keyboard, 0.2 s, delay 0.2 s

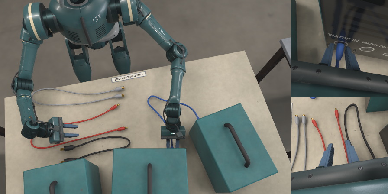R -353 1191 287, 69 71 14, 19 0 -98, 30. L 109 1241 205, 1 69 -72, -100 1 -1, 29. Base. Camera 1323, -2 93 36, 100 2 0

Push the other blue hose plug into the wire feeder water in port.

L> r1 w1 i1
